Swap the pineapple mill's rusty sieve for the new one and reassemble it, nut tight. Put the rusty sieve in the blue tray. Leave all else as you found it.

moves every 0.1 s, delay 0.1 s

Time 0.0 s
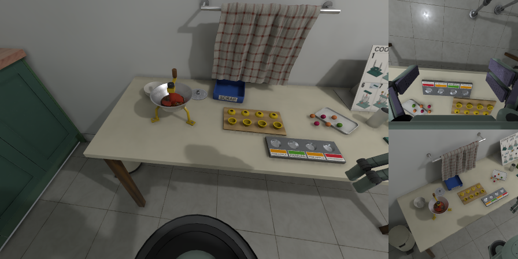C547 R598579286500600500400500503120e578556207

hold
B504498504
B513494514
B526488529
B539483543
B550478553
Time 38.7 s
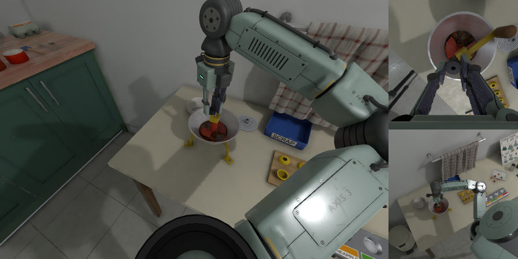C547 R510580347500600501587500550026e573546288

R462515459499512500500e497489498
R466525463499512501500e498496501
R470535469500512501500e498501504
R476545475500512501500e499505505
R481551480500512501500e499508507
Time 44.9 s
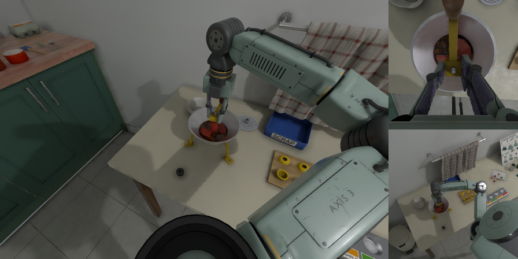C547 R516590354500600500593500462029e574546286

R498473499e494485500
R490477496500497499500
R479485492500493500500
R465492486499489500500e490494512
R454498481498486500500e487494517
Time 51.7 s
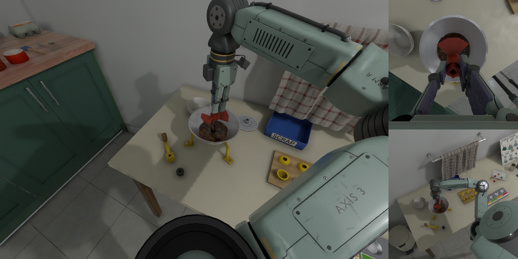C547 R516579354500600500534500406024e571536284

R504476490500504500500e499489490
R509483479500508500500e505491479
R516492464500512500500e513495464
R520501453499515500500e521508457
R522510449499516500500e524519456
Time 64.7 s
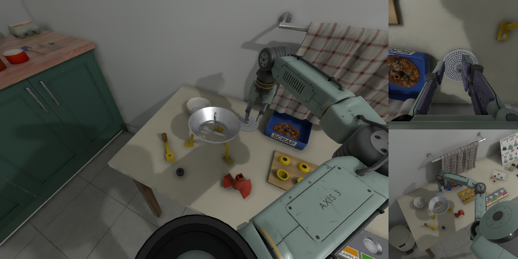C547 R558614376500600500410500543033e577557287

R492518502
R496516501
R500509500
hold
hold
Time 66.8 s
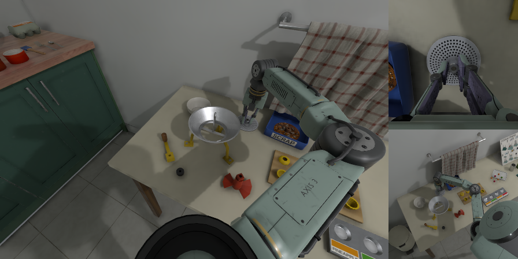C547 R560628386500600500410500543018e573565296

R494480496500496500500
R488472492500492500500
R486463489500489500500
R486455490500487500500e499475495
R490450492499486500500e496473497
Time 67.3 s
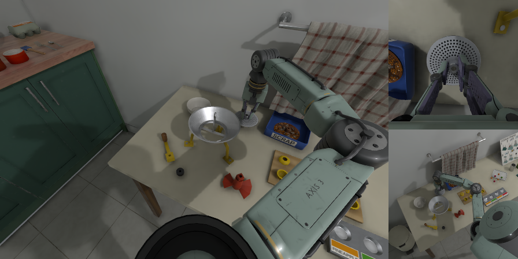C547 R556617383500600500406500534018e573560294

R492448494499486500500e494474499
R490448494500486500500e494477498
R486451490500487500500e494477497
R478457484499486500500e496479493
R471464479499486500500
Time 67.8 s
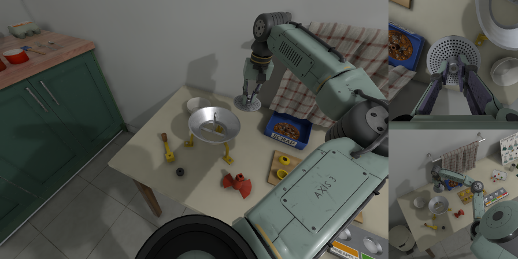C547 R550591379500600500401500510018e571547292

R464475474500486500500
R461484471500487500500
R459492469499487501500e503494490
R459497470499487501500e502495493
R461501472499487501500e502498495
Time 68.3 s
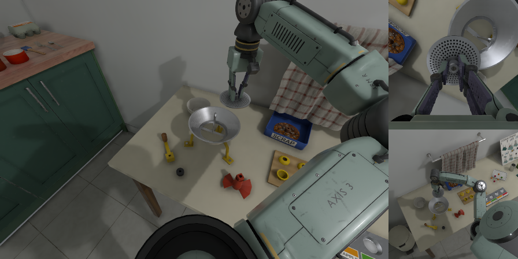C547 R532578365501600501401501485018e571541287

R465503475499489501500
R475507482499492500500
R484510489500494500500
R492510495500496501500
R498506498
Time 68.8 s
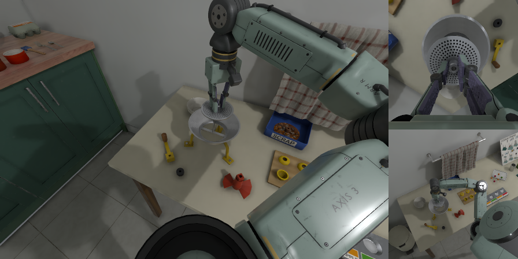C547 R517581354501600500405501468018e572541286

R500503500
hold
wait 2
R500500500
R500501500
R500503500
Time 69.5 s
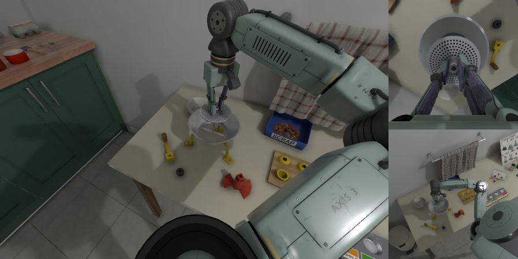C547 R516582354500600500406500466018e572542286

R500504500
R500505500
R500506500
R500506500
R500506500
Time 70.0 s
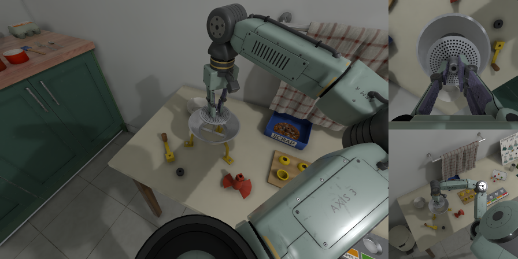C547 R516585354500600500406500466018e573543287

R500505500
R500505500e500499499
R500504500
hold
hold
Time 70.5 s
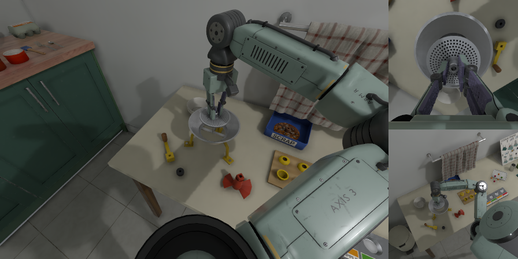C547 R516588354500600500406500466018e573544286

hold
R500508500
R500516500
R500523500
R500526500
R500528499e503510500
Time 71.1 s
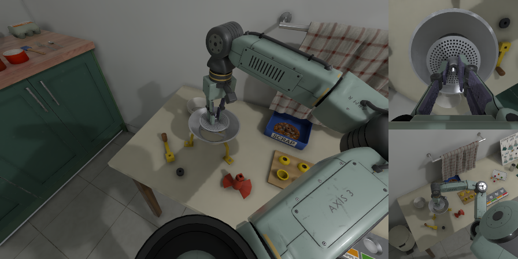C547 R516595354500600500406500466018e574547287

R500527500
R500523500
R500518500
R500511500
R500505500500500500514
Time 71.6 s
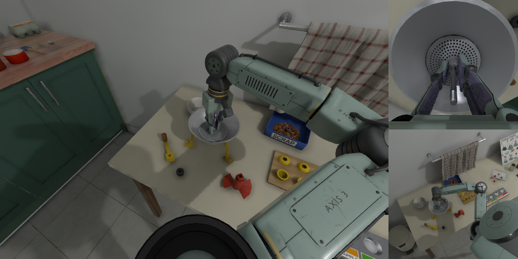C547 R516607354500600500406500466018e576553287

hold
hold
hold
hold
hold
R500488500
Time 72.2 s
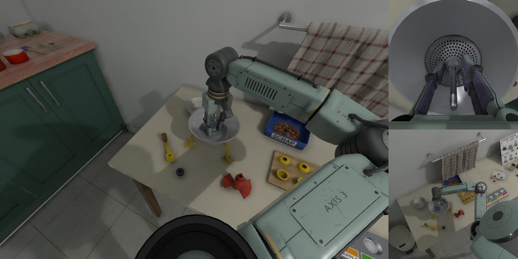C547 R516607354500600500406500466032e576554287

R500475500
R500463500e496482498
R500458500e494477498
R500458500
R501463499500500500506
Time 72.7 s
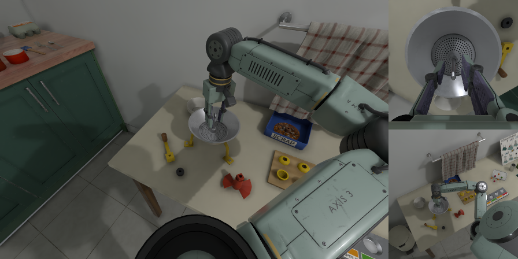C547 R516594354500600500406500466032e574547286

R504475491500496500500
R509483480500491500500
R515492465500486500500e515503470
R519497453500483500500e519506458
R522502447499481499500e518501447
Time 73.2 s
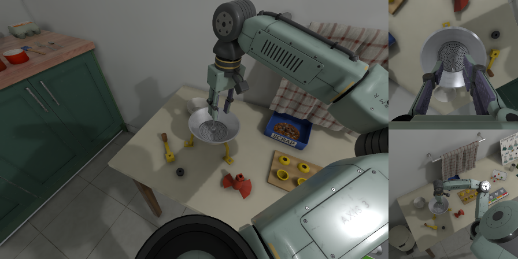C547 R519581346500600501410500456038e576544279

R522507446499480500500e516503443
R521515450499480500500e513504440
R520523452499480500500e511512442
R517534459499480500500e506513447
R514541467499480500500e505520457
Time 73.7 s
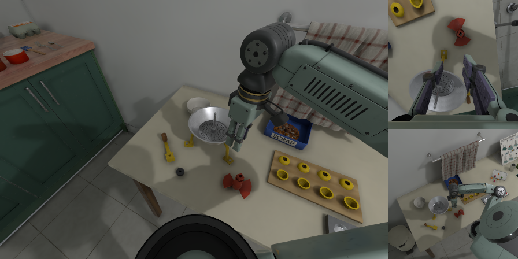C547 R530587320500600501431501428038e584547250

R509543478499482500500e506527472
R505539488499485500500e505527488
R502530495499490500500
R501519498500494500500
R500509499500497500500
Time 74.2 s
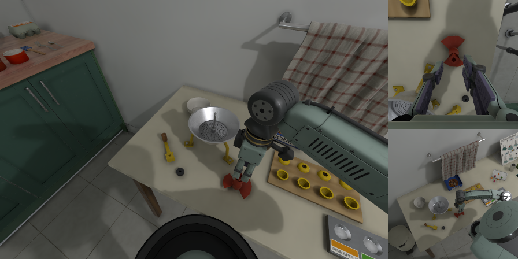C547 R534606309500600500454500411038e587558237

R500503500
hold
hold
R500512500
R500523500
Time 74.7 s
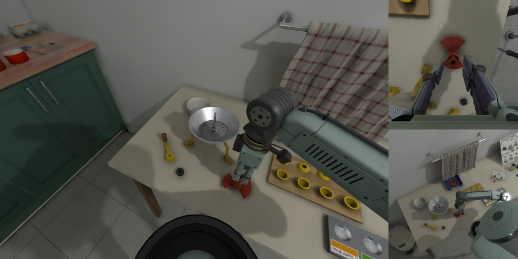C547 R535609309500600500457500410038e587560237

R500526500
R500521501501500500476
R500513500
hold
hold
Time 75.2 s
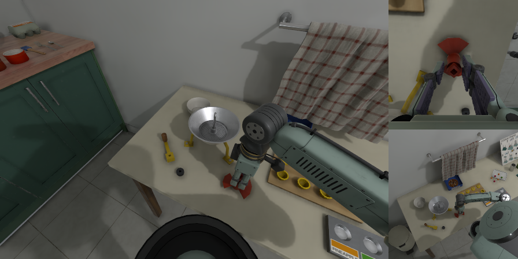C547 R535619309500600500457500410032e588566236

hold
R500496500
R500490500499499500500e499490502
R499478501499495500500
R499465502500491500500
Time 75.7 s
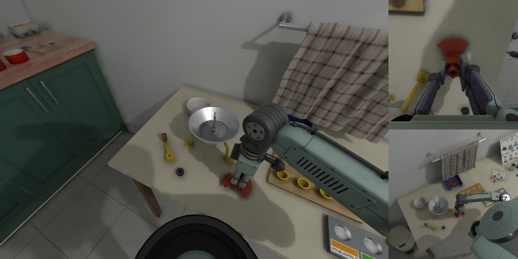C547 R535617309500600500457500410024e588565236

R499454504500488500500e498479507
R497447506500485500500e493460506
R495446511500484500500e491458513
R493446516500484500500e492466521
R491451523500485500500e493476532
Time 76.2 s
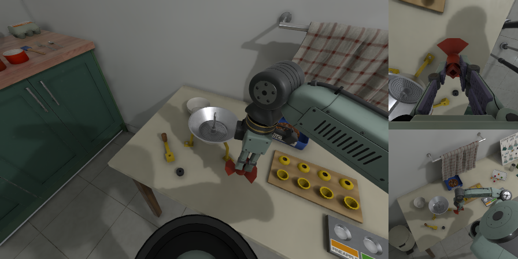C547 R533594312500600500478500402024e585550240

R488455529500485500500e492479539
R485462536500484500500e489481546
R482471542500484500500e486483550
R480481548500485500500e484487553
R479489551501485500500e482492554
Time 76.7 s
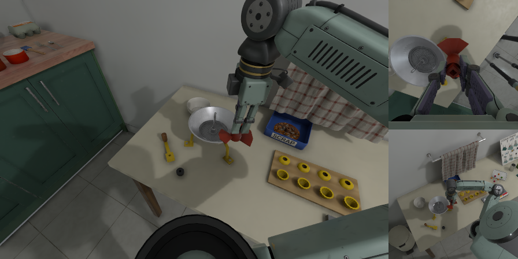C547 R527572328500600499506499400024e580539261

R480497549501485500500e482497549
R482502545501487500500e482501543
R486507535501490500500
R491511524501492500500
R496515512
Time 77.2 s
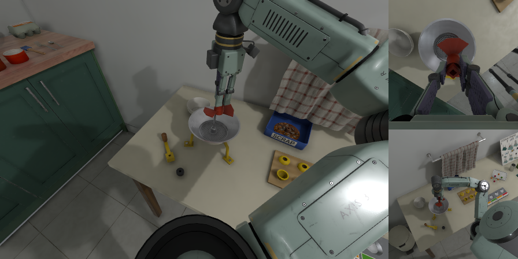C547 R517570351500600499530499404024e571537285

R498518504
R500515500
R500509500
R501504500
hold
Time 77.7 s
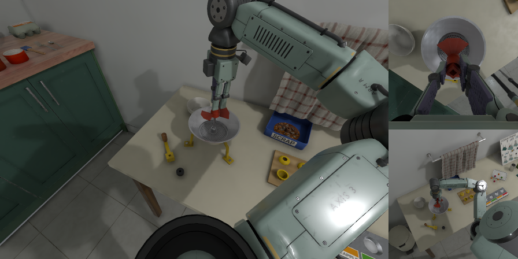C547 R516577354500600500533500406024e572542288

R500500500
hold
hold
hold
Re500496498
R500501499
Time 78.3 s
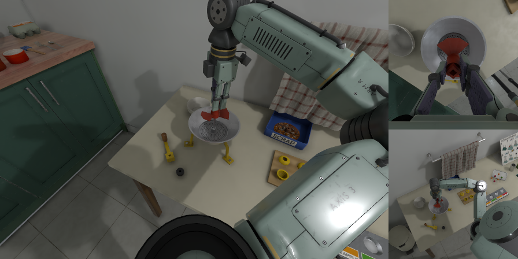C547 R516578354500600500533500406024e572542288

R500503499
R500505500
R500505500
R500506500
R500506500
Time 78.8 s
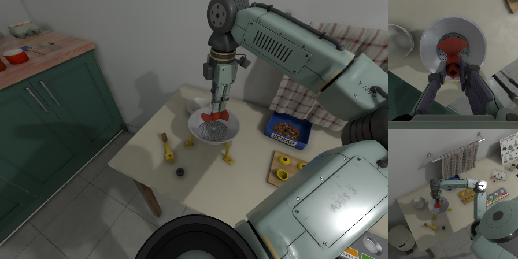C547 R516580354500600500533500406024e572542287

R500506500
R500506500
R500506500
R500504500
hold
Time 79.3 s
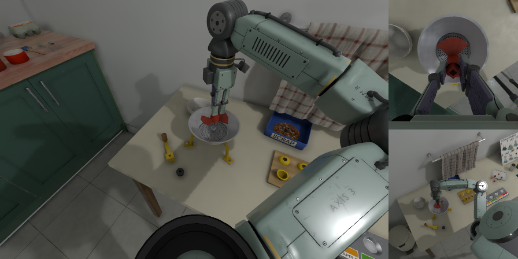C547 R516583354500600500533500406024e573544287

R500500500
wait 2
R500508500
R500516500
R500524500e504510499
R500526500e504509498
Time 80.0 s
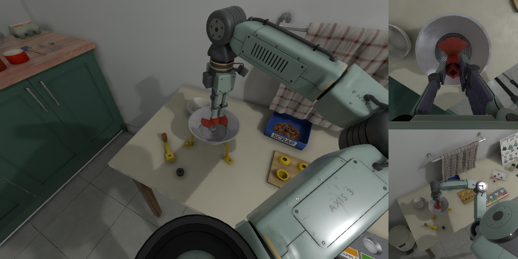C547 R516587354500600500533500406024e574546287

R500524500
R500519500
R500511500
R500506500500500500514
hold
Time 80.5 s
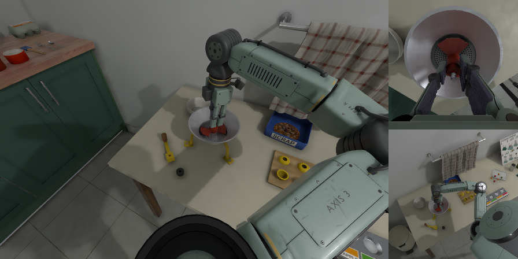C547 R516597354500600500533500406024e575551287

hold
hold
hold
hold
R500488500
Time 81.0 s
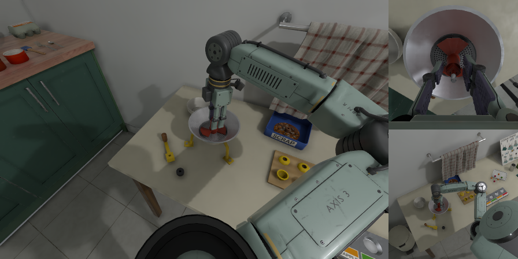C547 R516598354500600500533500406038e575551287

R500476500
R500468499e495483499
R498466499500499500505e494481499
R491474497500493500500e493486503
R481484493499485501500
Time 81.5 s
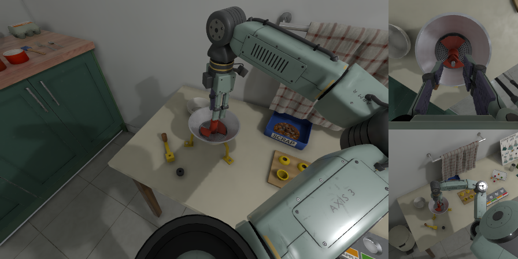C547 R515584354500600500535500406042e573545287

R467492488499477502500
R456497483498470502500e489505521
R450504481498466502500e485506526
R451511482497467502500e483509528
R453520483497466502500e483506525
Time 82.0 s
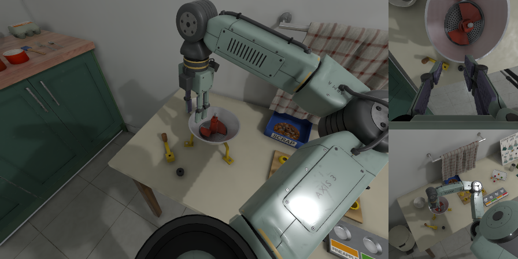C547 R495583346498600497574500433043e568545295

R458528484497466502500e483503521
R465537486497466502500e485513522
R473544490497467502500e487525523
R481549493497467501500e490532521
R487550494497468501500e490534518
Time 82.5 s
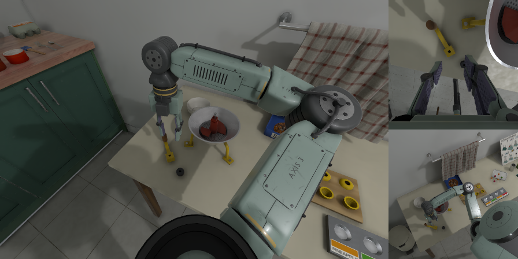C547 R477601339499599490599499488043e559551308

R493545497497472500500e493529513
R496538498498476500500e494522509
R498526499499483500500
R500517500499489500500
R501508500500495500500
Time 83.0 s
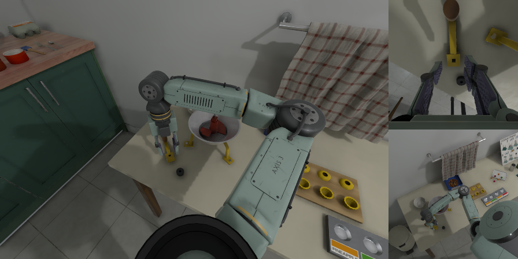C547 R474620338505599486595500531043e556565315

R500503500
hold
hold
R500508499
R501515498
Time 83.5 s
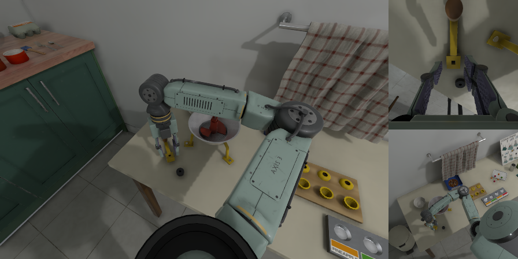C547 R474622338505599487594500533043e555566315

R501517498
R501513498500500500476
R501508499
R501504500
hold
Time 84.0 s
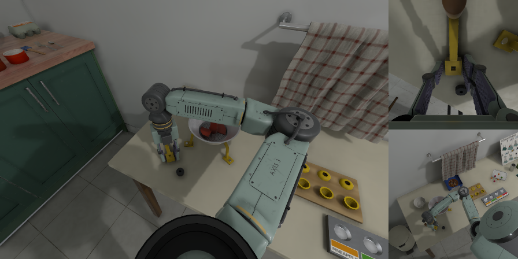C547 R474628337505599487594500533036e556570315

hold
hold
hold
hold
R499495500
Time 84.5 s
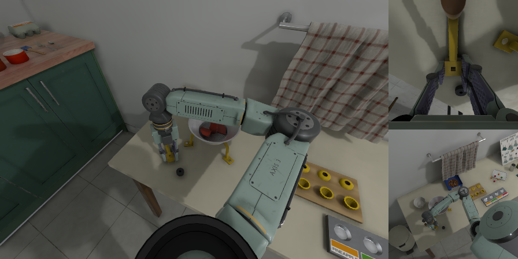C547 R474629337505599487594500533029e556570315

R500488500500501500500
R500476500501505500500e501484498
R502464500502509501500e503479495
R503455502502513501500e504475493
R506450503502515501500e504472491
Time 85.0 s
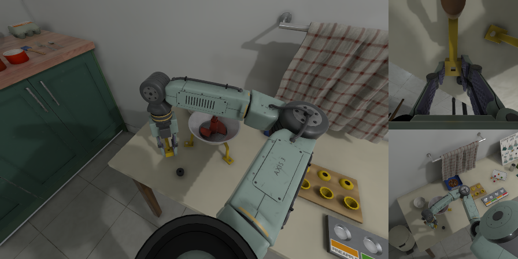C547 R475617337503599488597500525029e557565314

R510448504502515500500e505468488
R514449505503515500500e507457480
R519452508503515500500e509458476
R525456511503515500500e510469476
R533463514502515500500e513482476
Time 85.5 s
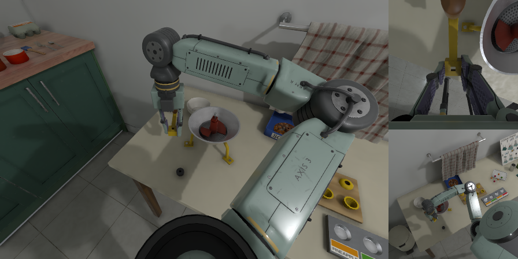C547 R482591340500600493600500497029e561547305

R539471516502515500500e514489476
R545480518502516499500e515494477
R548488520503516499500e515498478
R545497519503514498500e514501480
R541502517503512498500e512502483
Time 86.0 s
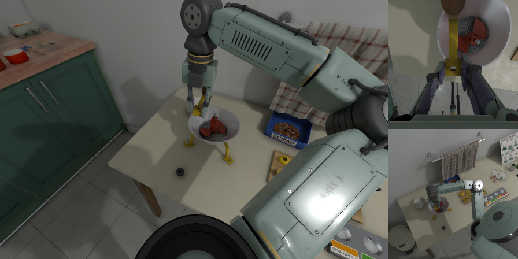C547 R503579349499600497595501470029e568541293

R532506513502510499500e509504488
R523510509502508499500e507504491
R511514505501504499500
R504516502
R500511500
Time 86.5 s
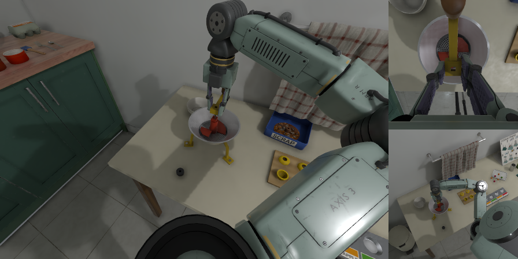C547 R516584354500600500590500457029e573543287

hold
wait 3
R500500500
R500501500500501500500
R500503500
R500504500
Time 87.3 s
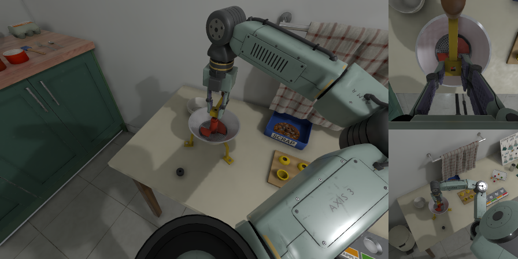C547 R516586354500600500590500456029e573545287

R500505500
R500505500
R500506500
R500505500
R500505500
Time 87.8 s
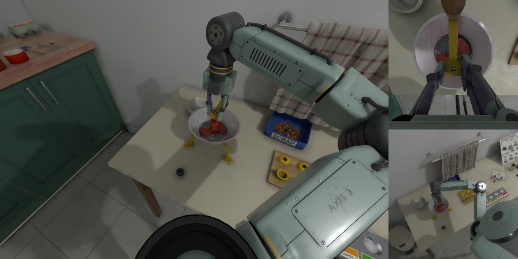C547 R516589354500600500590500456029e574546287

R500505500
R500505500
R500505500
R500506500
R500508500e501500498
